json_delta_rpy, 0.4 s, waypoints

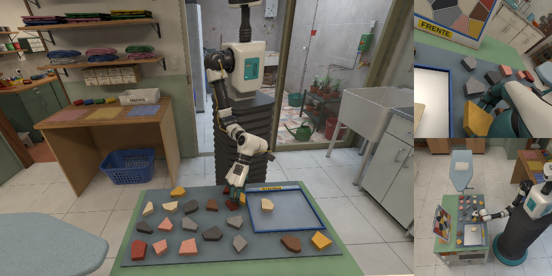R 480 -281 72, 0 1 -100, 60 -80 -1, 42, tips 14 17 125, 24 74 126, 6 74 126, -10 42 56, -22 42 51. Base. Camera 979 -562 674, -83 26 -49, 33 94 -6

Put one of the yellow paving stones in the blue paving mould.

{"arm": {"position": {"x": 2.3, "y": -0.7, "z": -1.1}, "rotation": {"roll": 0.0, "pitch": 0.1, "yaw": 0.0}, "grip": 0.28, "thumb": {"thumb_x": 0.7, "thumb_y": 13.9, "thumb_z": -2.0}, "index": {"index_x": -0.6, "index_y": -6.7, "index_z": -1.1}, "middle": {"middle_x": -0.3, "middle_y": -6.9, "middle_z": -1.6}, "ring": {"ring_x": -0.2, "ring_y": 0.2, "ring_z": -0.2}, "little": {"little_x": 0.4, "little_y": 0.0, "little_z": -0.1}}, "base": {"forward": 23.3, "left": -13.0, "turn_left": 11.6}}
